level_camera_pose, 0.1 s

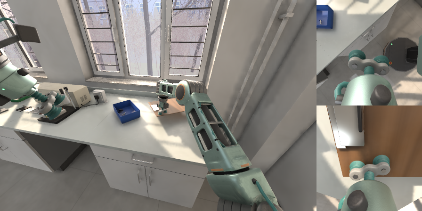R 32 474 676, -1 100 -1, 81 2 58, 0. L -241 138 222, 34 87 36, 41 20 -89, 40. Camera 555, 0 52 85, 100 0 0
R508619419499600499581502558000 L440534305534587536541520411040

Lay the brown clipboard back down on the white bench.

R512623425500600500589500545000
